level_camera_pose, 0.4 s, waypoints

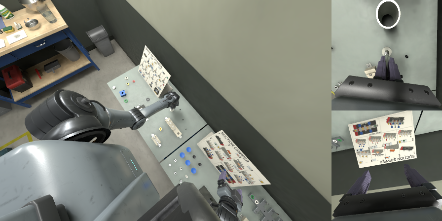R 342 671 -172, 56 71 42, -60 0 80, 94. L 62 973 365, 0 100 0, 99 0 11, 11. Base. Head 53 71. Camera 1064, 0 95 32, 100 0 0
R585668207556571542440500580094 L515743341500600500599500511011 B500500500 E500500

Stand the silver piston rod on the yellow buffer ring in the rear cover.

R586668207 L497717326500600500597500523000
